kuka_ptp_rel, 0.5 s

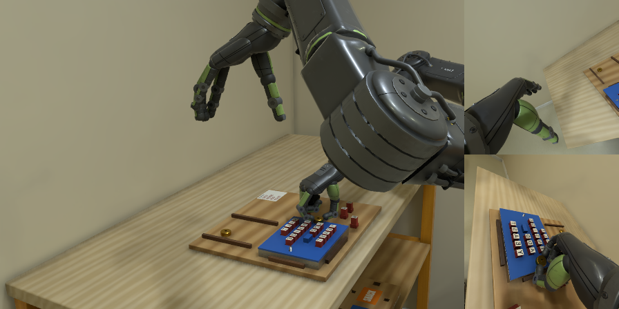R joints 101 52 -124 125 45 -30 58, 420 -105 39, 3 13 -99, 74 66 11, 11, tips 18 29 107, 17 65 108, 7 43 74, -9 40 66, -21 39 60. L joints 117 57 -73 108 -93 100 -130, 443 253 369, 0 0 -100, -100 0 0, 96, tips 15 12 123, 21 -106 124, 4 -106 125, -13 -107 122, -28 -104 102. Torso joints 416. Base. Camera 147 936 515, 40 -87 -27, -91 -41 -5

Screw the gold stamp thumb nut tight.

R: PTP_REL {A1 -0.20, A2 -0.08, A3 0.32, A4 0.15, A5 -0.24, A6 -0.70, A7 0.29}
R: GRIP(0.0)
R: SET_thumb({thumb_x 0.3, thumb_y 1.7, thumb_z -1.3})
R: SET_index({index_x 0.7, index_y -4.2, index_z -0.4})
R: SET_middle({middle_x 0.1, middle_y 0.0, middle_z -5.5})
R: SET_ring({ring_x -0.7, ring_y 0.0, ring_z -4.8})
R: SET_little({little_x 0.6, little_y 0.5, little_z -4.1})
